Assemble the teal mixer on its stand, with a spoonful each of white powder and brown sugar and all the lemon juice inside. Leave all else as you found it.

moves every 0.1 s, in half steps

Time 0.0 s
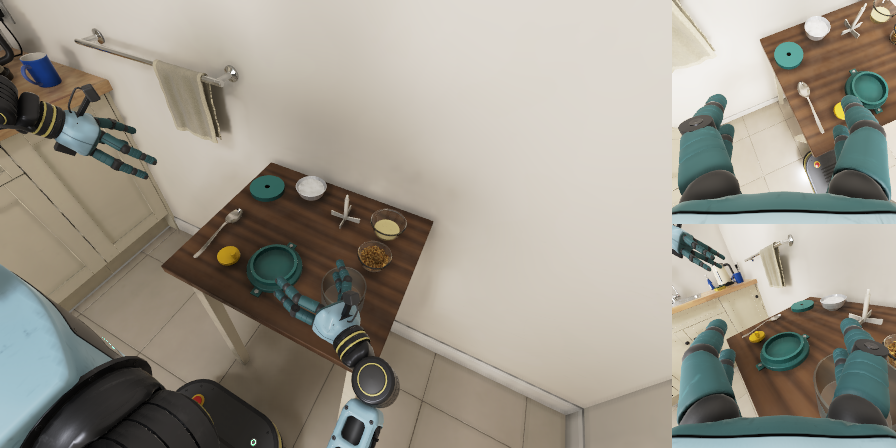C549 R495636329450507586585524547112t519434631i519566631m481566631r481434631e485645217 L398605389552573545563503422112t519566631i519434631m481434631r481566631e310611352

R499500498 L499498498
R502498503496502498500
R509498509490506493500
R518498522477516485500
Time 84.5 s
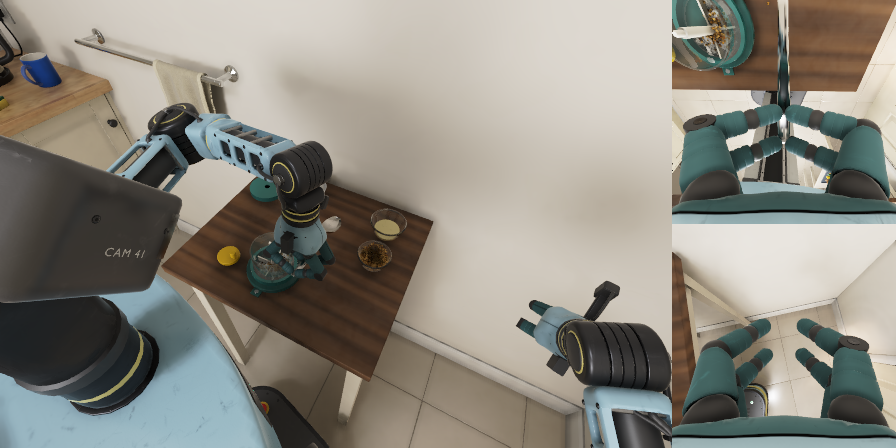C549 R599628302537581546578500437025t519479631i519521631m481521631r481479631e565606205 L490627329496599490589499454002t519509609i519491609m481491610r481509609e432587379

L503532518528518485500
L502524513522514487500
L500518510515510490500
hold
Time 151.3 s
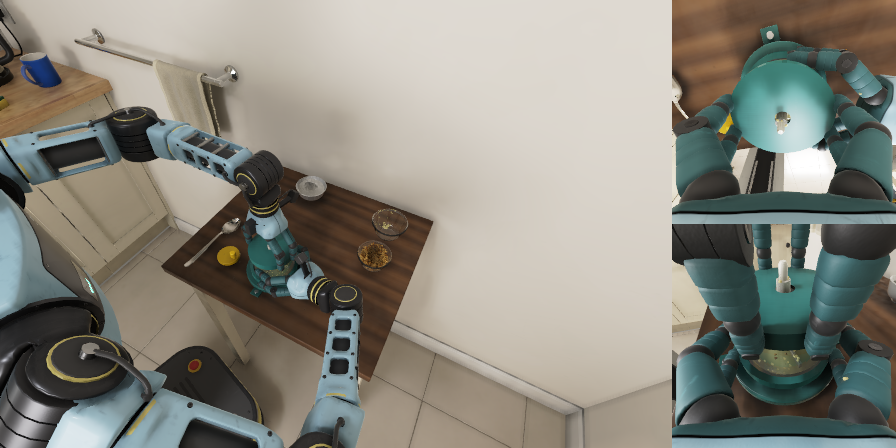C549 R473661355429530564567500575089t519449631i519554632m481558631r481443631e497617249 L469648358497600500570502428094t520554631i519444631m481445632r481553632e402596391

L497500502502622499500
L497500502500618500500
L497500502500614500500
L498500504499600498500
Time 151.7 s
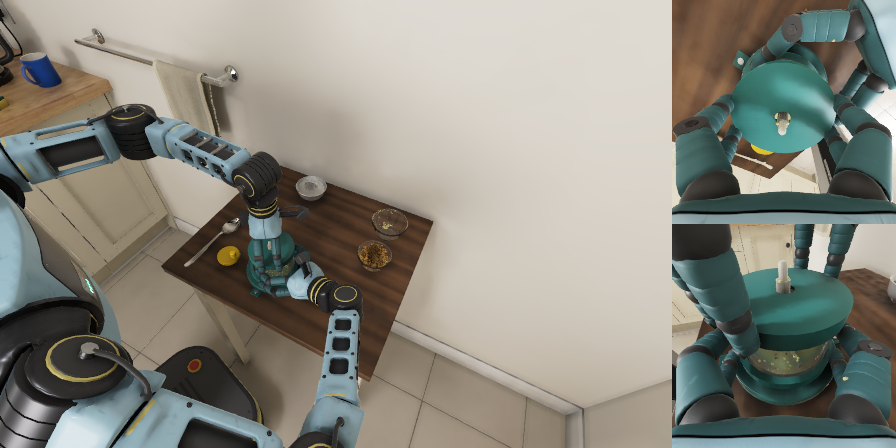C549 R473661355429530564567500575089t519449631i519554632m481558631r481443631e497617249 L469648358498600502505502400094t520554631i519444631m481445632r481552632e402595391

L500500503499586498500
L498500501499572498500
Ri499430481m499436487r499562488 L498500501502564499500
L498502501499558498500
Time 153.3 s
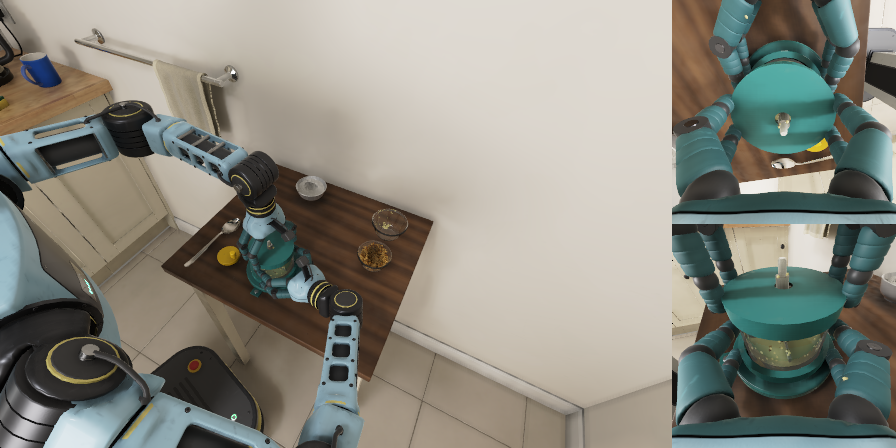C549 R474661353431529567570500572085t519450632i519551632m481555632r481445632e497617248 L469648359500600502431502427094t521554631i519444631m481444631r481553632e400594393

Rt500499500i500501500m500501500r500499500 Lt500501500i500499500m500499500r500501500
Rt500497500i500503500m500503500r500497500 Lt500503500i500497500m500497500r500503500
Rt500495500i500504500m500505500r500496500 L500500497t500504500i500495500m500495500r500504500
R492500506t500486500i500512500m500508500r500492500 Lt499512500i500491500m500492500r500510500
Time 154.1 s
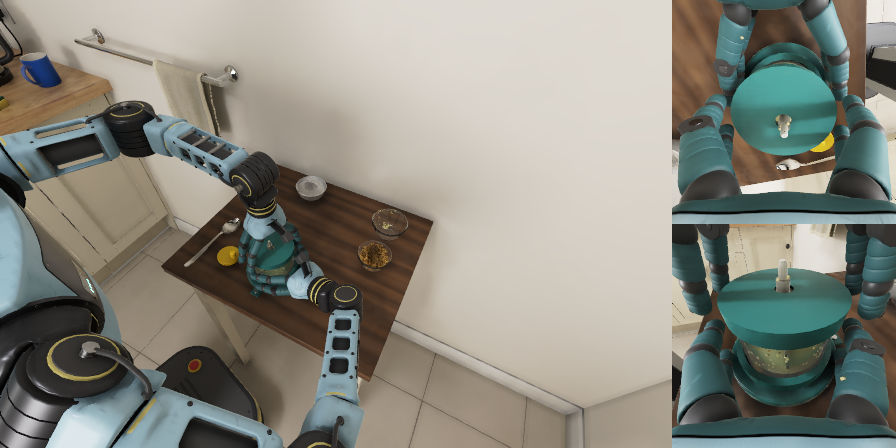C549 R473661355429529564567500575112t519433631i519568631m481567631r481432631e497617250 L469649358500600502427502431112t519567631i519434631m481433631r481567631e401594392

Rm500499500
hold
hold
R504496495 L497492500
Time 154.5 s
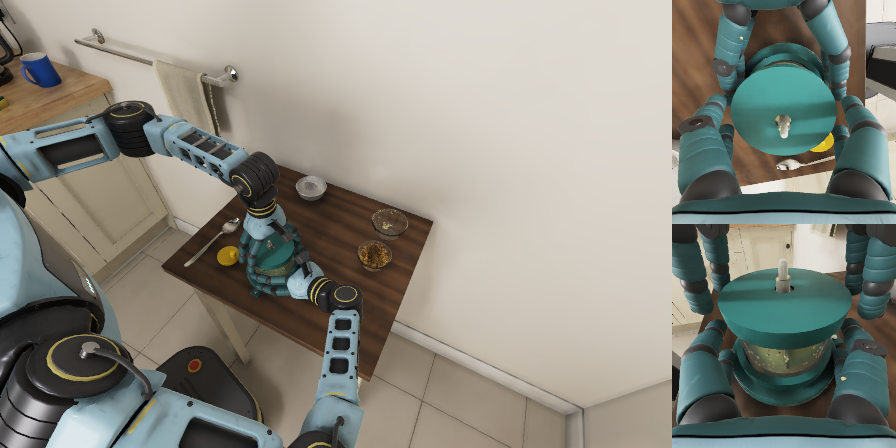C549 R473661355429529564567500575112t519434631i519566631m481566631r481434631e497617250 L469649358501600502427502431112t518566631i519434631m481433631r481566631e401594392

R511492487 L496482501
R524484475498500497500 L491468501500496500500
R536474465493500490500 L482456503500490500500t500494500i500506500m500506500r500494500
R550452453485500482500 L465454505500476500500t500487500i500512500m500513500r500488500
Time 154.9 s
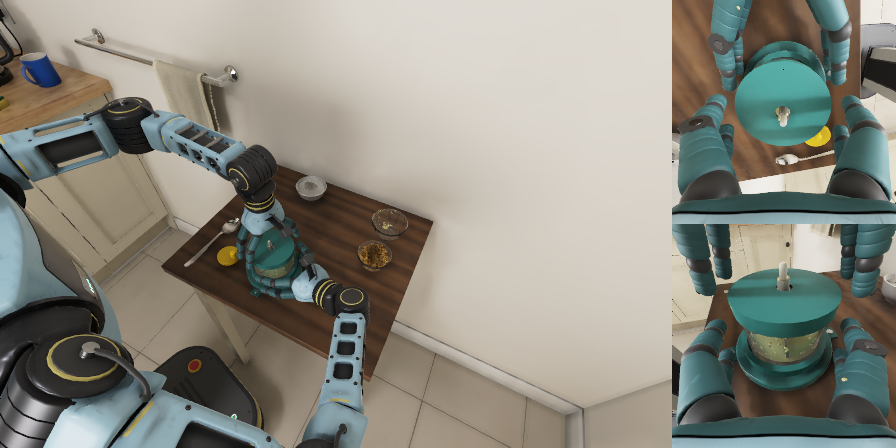C549 R477659351429531563567500575112t519434631i519566631m481566631r481434631e498614247 L468644359500600502429502430112t518565631i519435631m481434631r481565631e400592393

R558430444475500471500 L445462509500464500500t500487500i500512500e467496536
R563408441464500459500 L423482515498448501500t500488500i500511500m500511499r500490499
R563396441457500452500 L407502517498436501500t500489500i500511500m500510499r500490499
R561394445457500452500 L401524519498430501500t500495500i500510500m500510500r500490500
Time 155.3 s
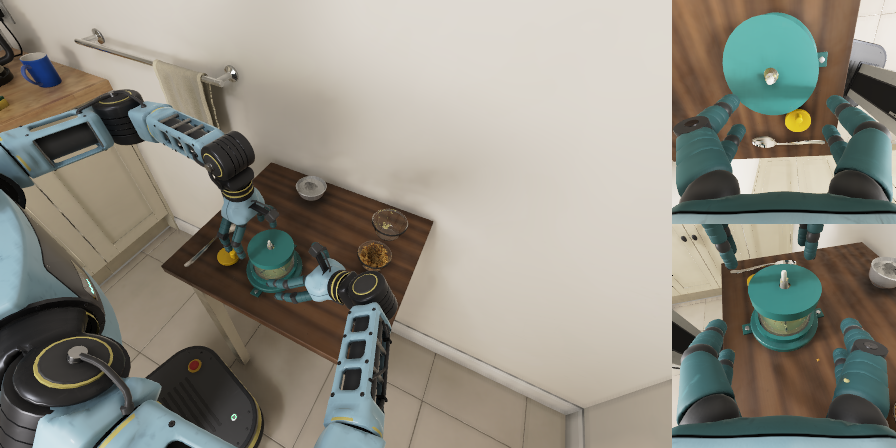C549 R489645341439557555567500575112t519434631i519566631m481566631r481434631e498602239 L457640361501600502451502413085t519549631i519448631m481449631r481552631e392592401

R555404449460500454500 L403540519498428501500t500495500i500504500m500505500r500495500
R544426462469500466500 L418552516498432501500t500497500i500504500m500505500r500495500
R530450474478500476500 L436558511498438501500t500492500i500510500m500510500r500490500
R515472487488500486500 L457550506498454501500t500499500i500503500m500502500r500498500
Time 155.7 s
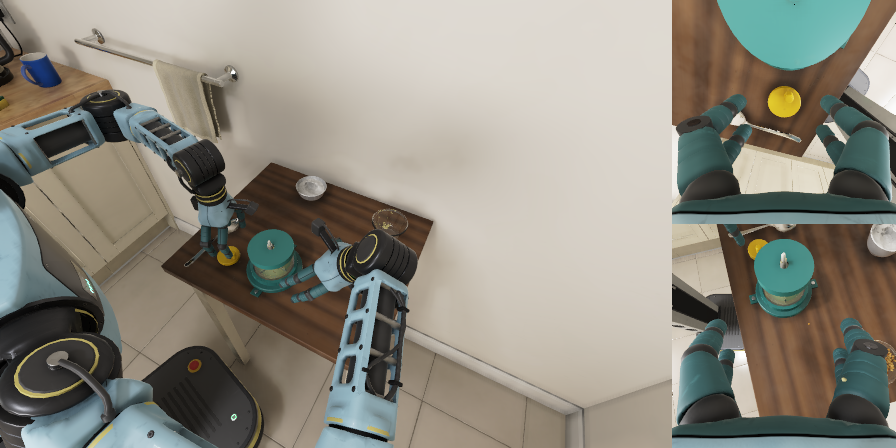C549 R497632333454579542567499574112t519434631i519566631m481566631r481434631e498596238 L443648364501600501490501400072t519544631i519455631m481456631r481544631e380596408

R505488494 L475538503498468501500
L488520501i500497500
Lt500501500
L496502501500498500500
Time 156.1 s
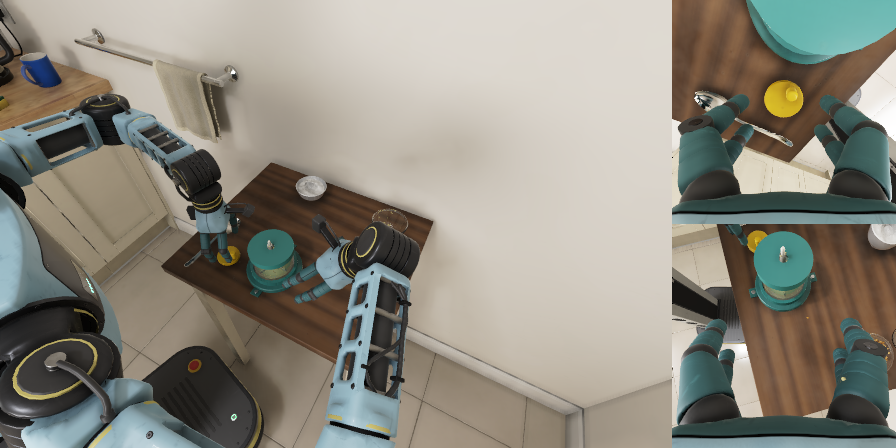C549 R499630332457581540567499574112t519434631i519566631m481566631r481434631e498595238 L440653364500600500504500400071t519544631i519457631m481457631r481544631e378599409

hold
L497500500
hold
L497504500
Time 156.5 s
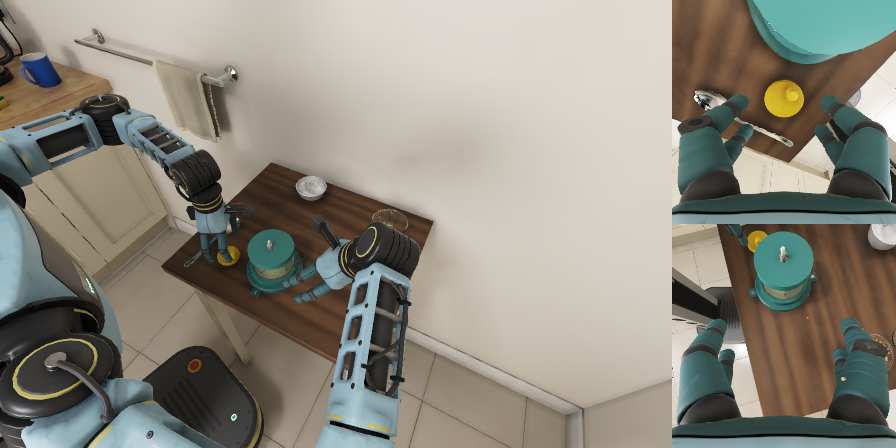C549 R498630332457581540567499574112t519434631i519566631m481566631r481434631e499595238 L440653364500600500505500400072t519544631i519456631m481456631r481544631e378599409

L497510500
L497520500
L497528500
L497536500
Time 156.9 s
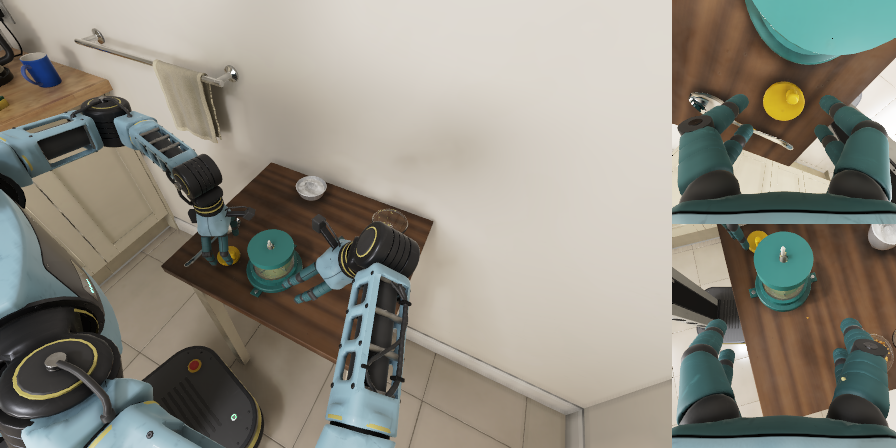C549 R498630332457581540567499574112t519434631i519566631m481566631r481434631e499595238 L440656364500600500505500400072t519544631i519456631m481456631r481544631e378600409

L498540501
L497536500
L497528500
L497520500
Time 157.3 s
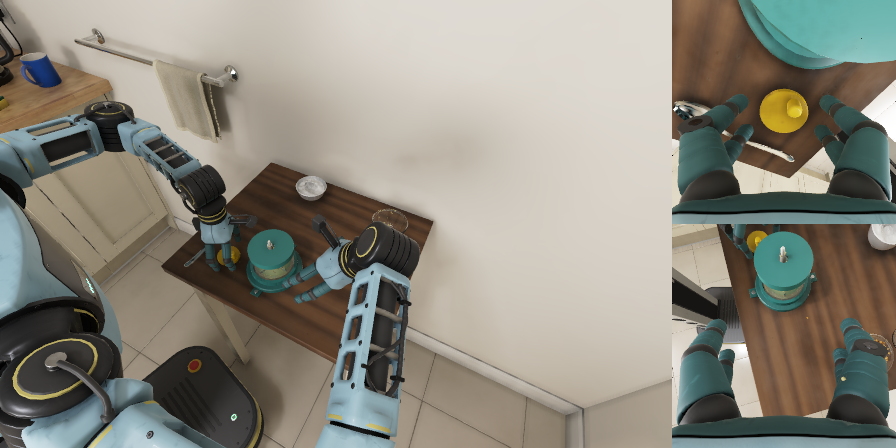C549 R498630332457581540567499574112t519434631i519566631m481566631r481434631e499595238 L440662364500600500505500400072t519544631i519456631m481456631r481544631e378603408

L497512500
hold
hold
L497500500t500494500i500505500m500506500r500494500
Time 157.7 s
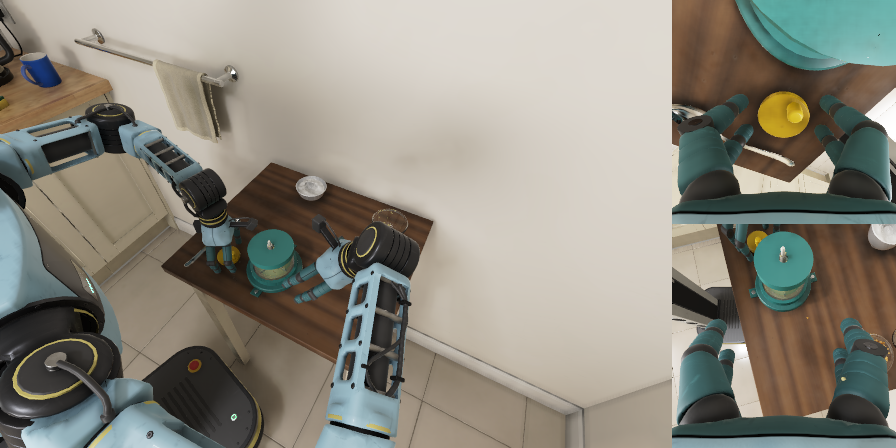C549 R498630332457581540567499574112t519434631i519566631m481566631r481434631e499595238 L440664364500600500505500400072t519544631i519456631m481456631r481544631e377604408

Lt500488500i500511500m500512500r500488500
Lt500488500i500511500m500512500
Lt500488500i500511500m500512500r500488500
Lt500488500i500512500m500512500r500488500
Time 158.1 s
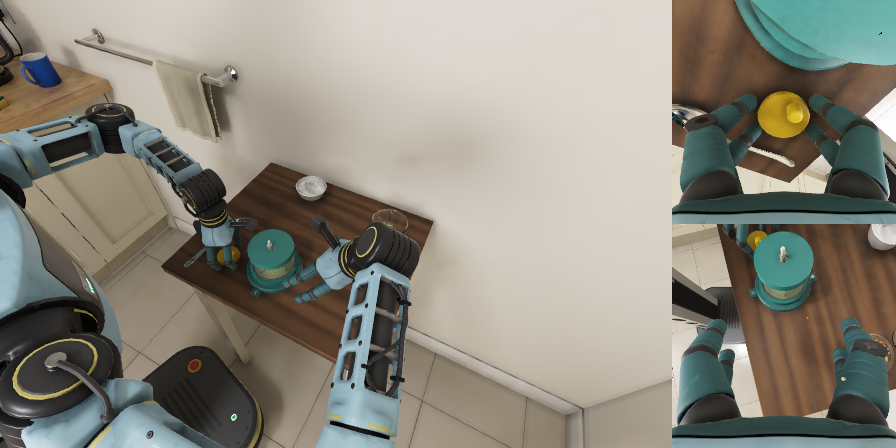C549 R498630332457581540567499574112t519434631i519566631m481566631r481434631e499595238 L440664364500600500505500400049t519532631i519466631m481467631r481533631e377604408

Lt500488500i500512500m500512500r500488500
Lt500497500i500513500m500502500r500487500
Lt500492498i500512497m500513497r500489497
Lt500478491i500534485m500535485r500468486
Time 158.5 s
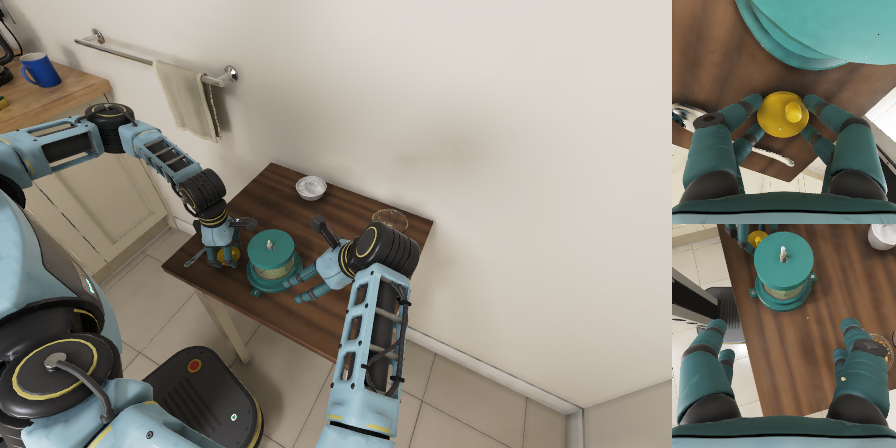C549 R498630332457581540567499574112t519434631i519566631m481566631r481434631e499595238 L440664364500600500505500400040t519527632i519471633m481471632r481527632e377604408

Lt500465482i500550469m500551469r500452469
Lt500463480i500553464m500553464r500449465
hold
Lt498466482r500451466
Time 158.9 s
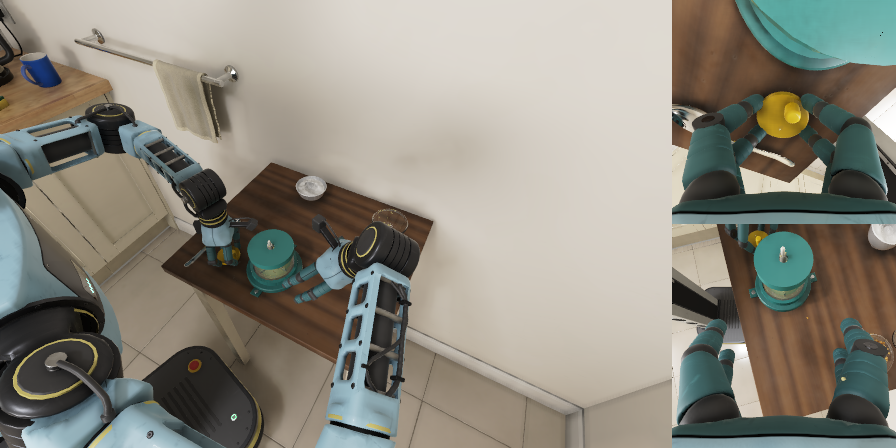C549 R498630332457581540567499574112t519434631i519566631m481566631r481434631e499595238 L440664364500600500505500400035t520524630i519472631m481473631r481525631e377604408

Lt498466482
hold
hold
L498494501
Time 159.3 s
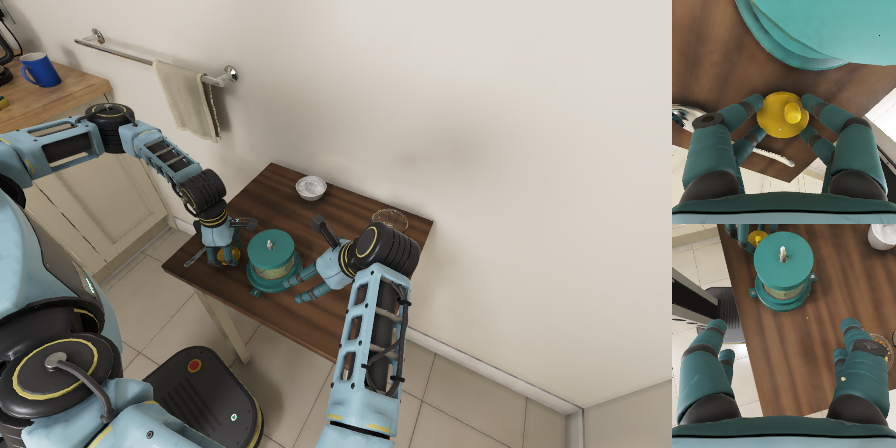C549 R498630332457581540567499574112t519434631i519566631m481566631r481434631e499595238 L440664364500600500505500400035t520524630i519472631m481473631r481525631e377604408

L498488501
L500472500
L502454499
L509432496
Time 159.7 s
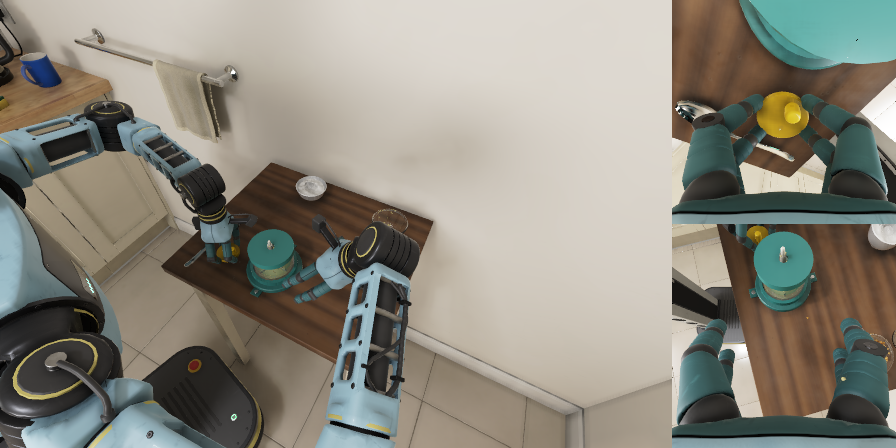C549 R498630332457581540567499574112t519434631i519566631m481566631r481434631e499595238 L440660364500600500505500400035t520524630i519472631m481473631r481525631e378602408

L519416492
L534408489
L546406485
L561412482
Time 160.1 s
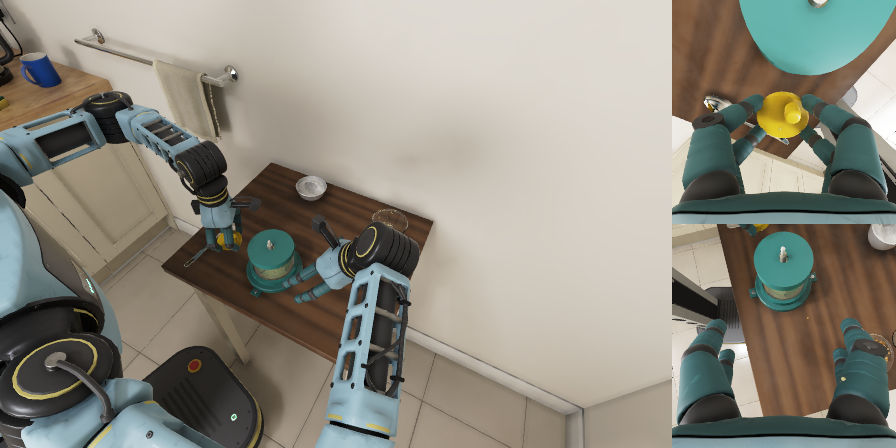C549 R498630332457581540567499574112t519434631i519566631m481566631r481434631e499595238 L446645363500600500505500400035t520524630i519472631m481473631r481525631e383595406

L571420479
L573436478
L567450480
L552466483
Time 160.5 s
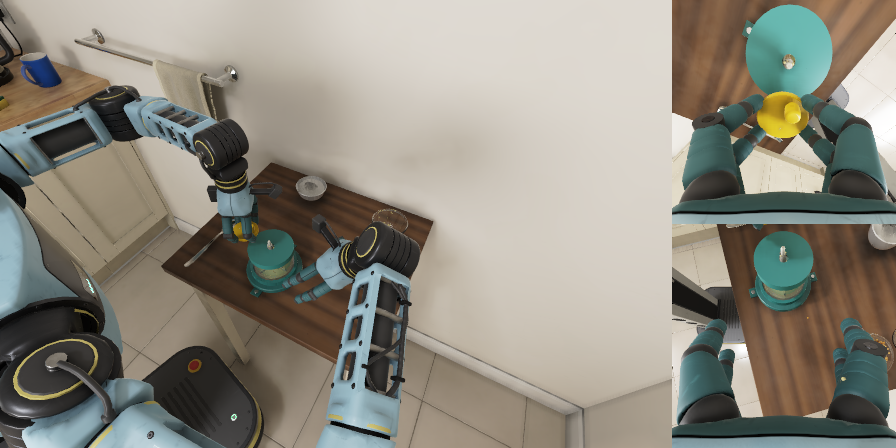C549 R499631332457581540567499574112t519434631i519566631m481566631r481434631e499595238 L458633359499600500505500400035t520524630i519472631m481473631r481525631e394589399

L534480489
L515490494
hold
hold
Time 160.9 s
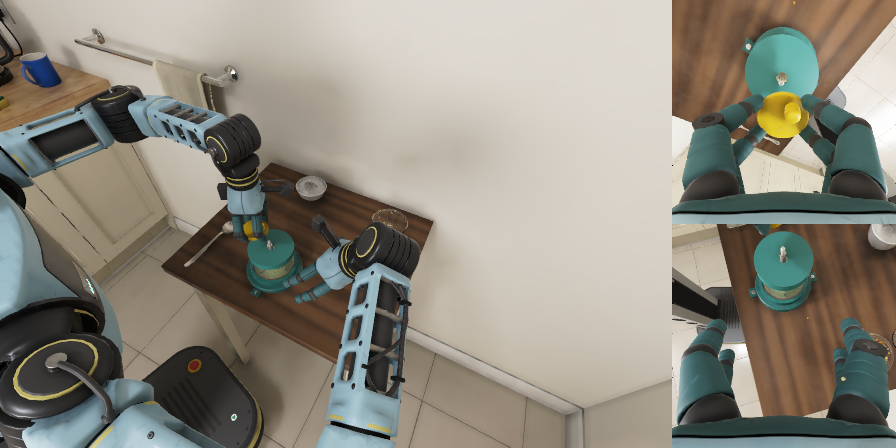C549 R498630332457581540567499574112t519434631i519566631m481566631r481434631e499595238 L463630357500600500505500400035t520524630i519472631m481473631r481525631e398587395

hold
L503502500
L507504500
L517508500
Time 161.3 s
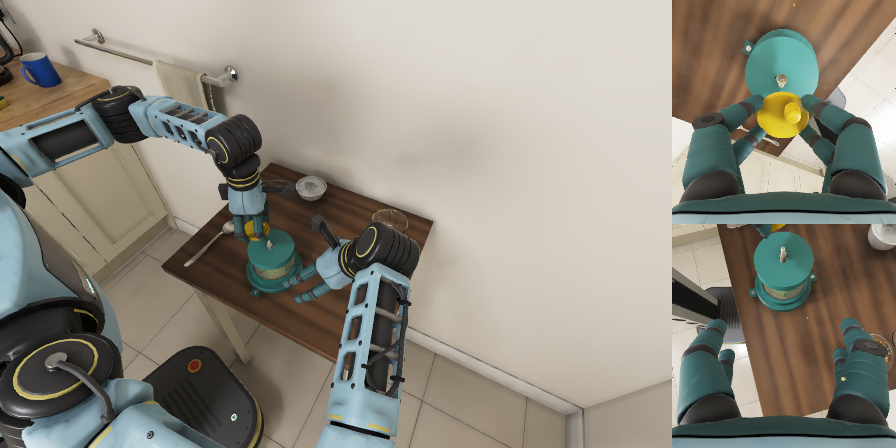C549 R498630332457581540567499574112t519434631i519566631m481566631r481434631e499595238 L464630357500600500505500400035t520524630i519472631m481473631r481525631e398587395

L523512501
L526516502
L523518501
L517520500500500500500
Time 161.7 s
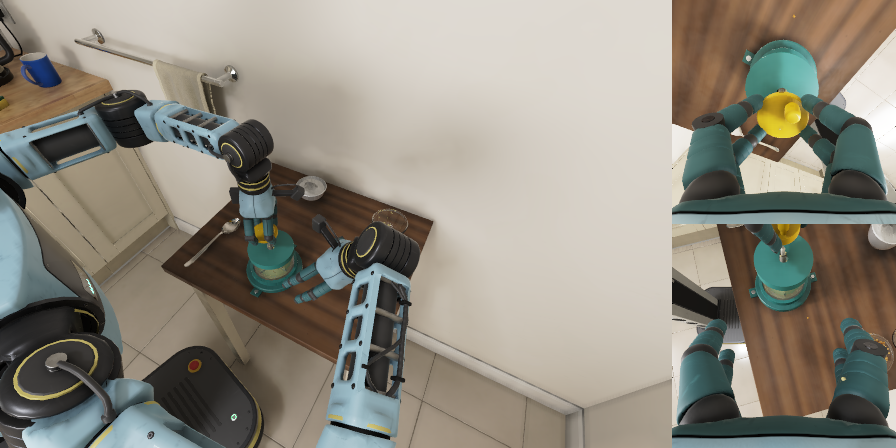C549 R499631332457581540567499574112t519434631i519566631m481566631r481434631e499595238 L468633358499600500505500400035t520524630i519472631m481473631r481525631e401588392

L509520499t498466483i501552464m501552465r501451466
L503520500i501552464m501552465r501451466
L497518500i501552464m501552465r501451466
L497516500t499466483i501552464m501552465r501451466
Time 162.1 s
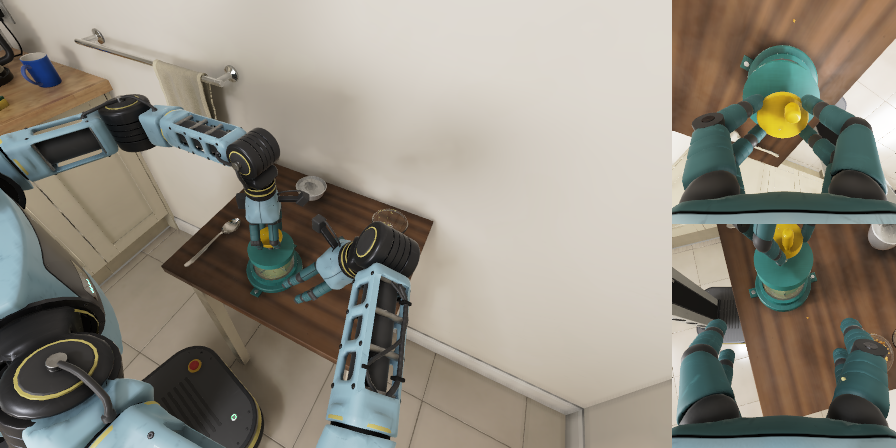C549 R498630332457581540567499574112t519434631i519566631m481566631r481434631e499595238 L470637358499600500505500400035t519524630i519473631m481473631r481524631e402590391

L497518500i501552464m501552464r501451466
L497520500i501552464m501552464r501451466
L497522500t499466482i500552465m500552465
hold
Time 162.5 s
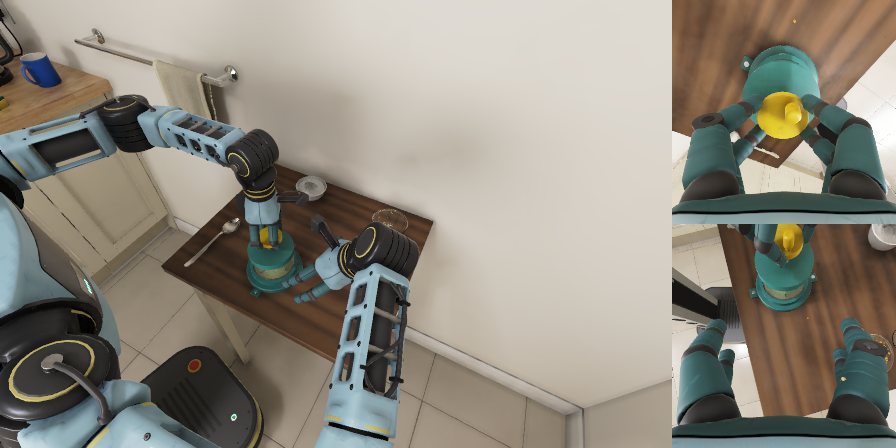C549 R498630332457581540567499574112t519434631i519566631m481566631r481434631e499595238 L470637358500600501505501400035t520524630i519473631m481473631r481524631e402590391

hold
L498518501
L498514501
L500506500
